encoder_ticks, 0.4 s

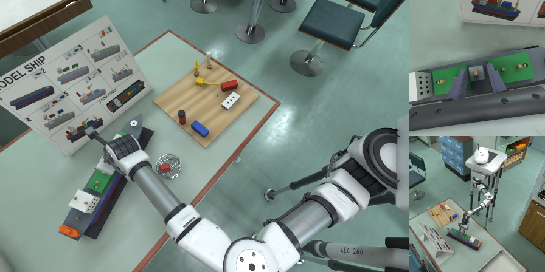R joints -60 97 97 86 101 53 -34, 916 180 973, 57 2 -82, 3 -100 0, 38. Torso joints 672. Base. Camera 556 268 1625, 13 -40 -91, -92 -38 3
1364,3152,3152,3022,3198,2654,1666,38,672,0,0,2048

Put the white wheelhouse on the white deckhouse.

1355,3163,3142,3035,3188,2663,1669,38,673,0,0,2048
